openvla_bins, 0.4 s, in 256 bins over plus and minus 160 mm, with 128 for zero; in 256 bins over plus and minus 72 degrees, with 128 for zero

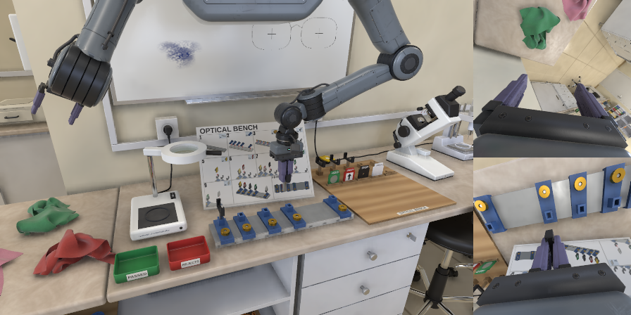R 160 65 939, 2 92 38, -96 13 -26, 11. L -579 -136 900, -55 80 25, -66 -23 -72, 94. Base. Camera 562, -2 -92 -39

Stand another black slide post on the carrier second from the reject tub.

51 153 90 128 128 128 0 128 128 128 128 128 128 255 128 128 128
